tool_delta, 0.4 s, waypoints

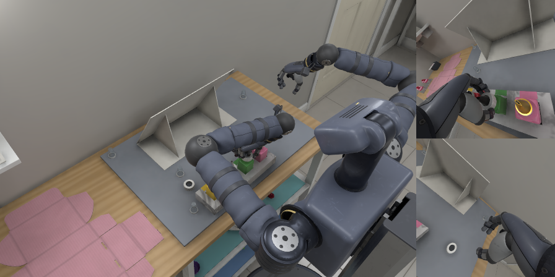R 320 873 1064, 0 100 0, -74 0 67, 40, tips 14 19 124, 24 74 125, 6 74 125, -10 40 66, -21 39 59. L 150 995 826, 1 100 0, 98 -1 -17, 34, tips 15 -22 124, 23 -71 125, 6 -72 125, -10 -41 64, -21 -39 58. Base. Camera 1985, 0 74 67, 100 -1 0

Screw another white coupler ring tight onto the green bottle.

R500500500500500500499t500500500i500500500m500500500r500500500l500500500 L500500500500500603484t502478494i499511497m500511497r500500496l501499496 B500500500
